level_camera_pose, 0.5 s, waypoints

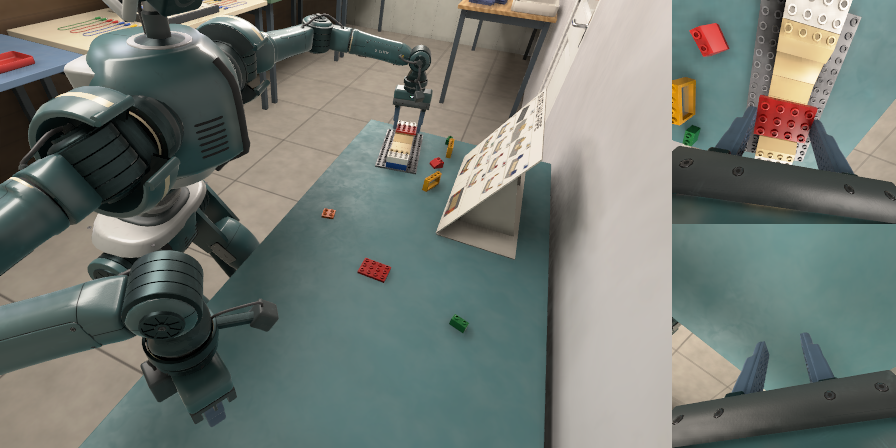R -135 480 207, 0 100 0, 61 0 -79, 39. L 257 545 1108, 0 100 -1, -97 0 25, 63. Base. Camera 632, 4 66 75, 100 -5 0
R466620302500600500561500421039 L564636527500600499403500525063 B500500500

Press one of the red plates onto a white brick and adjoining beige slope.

L569640551500600500403500526055
